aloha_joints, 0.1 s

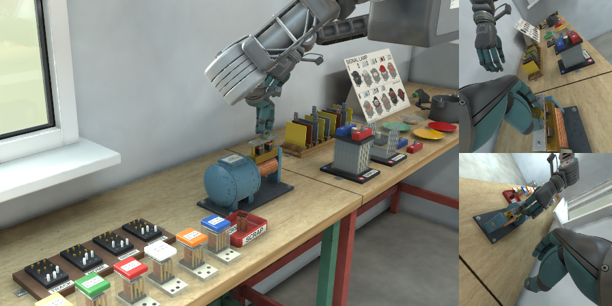R joints 51 46 -76 93 92 -39 -77, 534 -111 248, 39 10 -92, -17 99 4, 46, tips 15 16 125, 21 77 125, 4 78 125, -12 78 122. L joints 32 46 -68 109 56 -44 -15, 400 78 192, 0 -1 -100, -36 93 0, 22, tips 15 -29 124, 21 -65 125, 4 -67 125, -13 -60 122. Torso joints 615. Base. Camera -537 1266 707, 63 -69 -36, -74 -68 2
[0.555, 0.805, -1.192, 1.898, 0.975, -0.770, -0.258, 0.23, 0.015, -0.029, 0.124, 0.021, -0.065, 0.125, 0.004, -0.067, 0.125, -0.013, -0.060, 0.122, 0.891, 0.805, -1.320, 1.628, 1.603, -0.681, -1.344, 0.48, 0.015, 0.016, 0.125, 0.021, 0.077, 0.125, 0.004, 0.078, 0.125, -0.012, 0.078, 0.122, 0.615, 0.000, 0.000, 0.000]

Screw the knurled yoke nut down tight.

[0.701, 0.770, -1.284, 1.767, 1.384, -0.861, -0.830, 0.07, 0.016, -0.043, 0.120, 0.021, -0.054, 0.122, 0.004, -0.061, 0.123, -0.013, -0.060, 0.122, 0.890, 0.804, -1.321, 1.628, 1.604, -0.682, -1.344, 0.49, 0.015, 0.016, 0.124, 0.021, 0.077, 0.125, 0.004, 0.078, 0.125, -0.012, 0.079, 0.122, 0.616, 0.000, 0.000, 0.000]
